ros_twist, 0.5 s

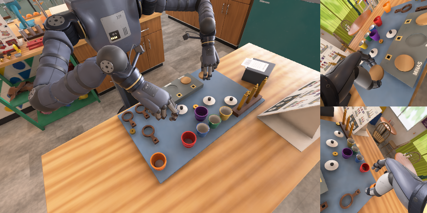R 609 -121 195, 0 0 -100, 87 50 0, 64, tips 15 7 124, 24 86 125, 6 86 125, -10 40 66, -21 39 59. L 493 245 78, 1 0 -100, -82 57 -1, 50, tips 15 -10 124, 23 -75 125, 6 -75 125, -10 -42 56, -22 -42 51. Base. Camera 860 -269 589, -54 32 -78, 61 78 -10

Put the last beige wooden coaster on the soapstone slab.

right_twist: {linear: {x: 0.000, y: 0.000, z: 0.000}, angular: {x: 0.00, y: 0.00, z: 0.00}}
right_gripper: {position: 0.064}
right_thumb: {thumb_x: 0.000, thumb_y: 0.000, thumb_z: 0.000}
right_index: {index_x: 0.000, index_y: 0.000, index_z: 0.000}
right_middle: {middle_x: 0.000, middle_y: 0.000, middle_z: 0.000}
right_ring: {ring_x: 0.000, ring_y: 0.000, ring_z: 0.000}
right_little: {little_x: 0.000, little_y: 0.000, little_z: 0.000}
left_twist: {linear: {x: -0.089, y: -0.212, z: 0.001}, angular: {x: 0.00, y: 0.01, z: -0.45}}
left_gripper: {position: 0.035}
left_thumb: {thumb_x: 0.000, thumb_y: 0.000, thumb_z: 0.000}
left_index: {index_x: 0.000, index_y: 0.000, index_z: 0.000}
left_middle: {middle_x: 0.000, middle_y: 0.000, middle_z: 0.000}
left_ring: {ring_x: 0.000, ring_y: 0.000, ring_z: 0.000}
left_little: {little_x: 0.000, little_y: 0.000, little_z: 0.000}
cmd_vel: {linear: {x: 0.000, y: 0.000}, angular: {z: 0.000}}
